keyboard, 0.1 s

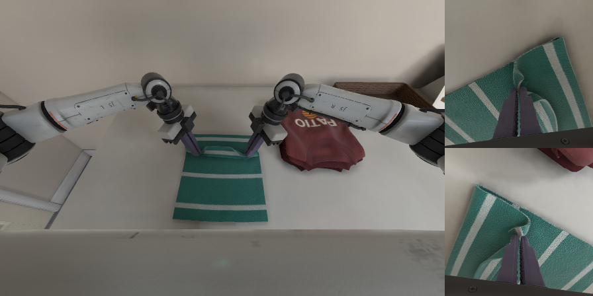R 99 469 298, -25 96 -9, 34 0 -94, 5. L -100 469 303, 25 96 -10, 37 0 93, 5. Base. Head 0 56. Camera 1312, 0 83 56, 100 0 0

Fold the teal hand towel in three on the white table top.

R> f5 s2 i1 q1 z2 L> f6 s3 e1 z2
